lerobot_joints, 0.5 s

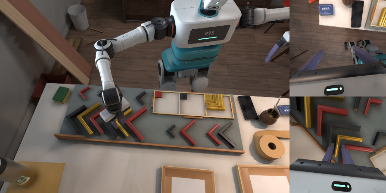R joints 87 73 -79 81 -92 98 -24, 455 -516 72, 0 0 -100, -52 86 0, 32. L joints 136 83 -100 124 116 -115 46, 291 365 212, 0 0 -100, 0 -100 0, 128. Torso joints 370. Base. Camera 871 -448 975, -52 8 -85, 16 99 -1
{"right_j1.pos": 86.7, "right_j2.pos": 73.4, "right_j3.pos": -79.1, "right_j4.pos": 80.7, "right_j5.pos": -92.3, "right_j6.pos": 97.6, "right_j7.pos": -24.0, "right_grip.pos": 25, "left_j1.pos": 135.9, "left_j2.pos": 82.6, "left_j3.pos": -100.4, "left_j4.pos": 123.7, "left_j5.pos": 115.9, "left_j6.pos": -115.3, "left_j7.pos": 46.4, "left_grip.pos": 100, "t1.pos": 370.2, "forward.pos": 0.0, "left.pos": 0.0, "turn_left.pos": 0.0}

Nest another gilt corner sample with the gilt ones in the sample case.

{"right_j1.pos": 83.7, "right_j2.pos": 73.4, "right_j3.pos": -79.9, "right_j4.pos": 80.9, "right_j5.pos": -92.5, "right_j6.pos": 93.8, "right_j7.pos": -23.9, "right_grip.pos": 25, "left_j1.pos": 135.9, "left_j2.pos": 82.7, "left_j3.pos": -100.5, "left_j4.pos": 123.7, "left_j5.pos": 115.9, "left_j6.pos": -115.2, "left_j7.pos": 46.4, "left_grip.pos": 100, "t1.pos": 370.3, "forward.pos": 0.0, "left.pos": 0.0, "turn_left.pos": 0.0}
